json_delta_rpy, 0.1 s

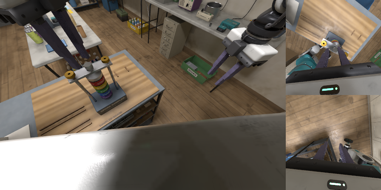R 378 -350 161, 0 0 -100, -100 -8 0, 50. L 388 157 290, 0 0 -100, 93 -37 0, 37. Base. Head -6 60. Camera 136 -8 483, 49 -5 -87, -10 -99 0

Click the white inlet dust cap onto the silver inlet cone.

{"left": {"position": {"x": -8.7, "y": 18.6, "z": 3.2}}}
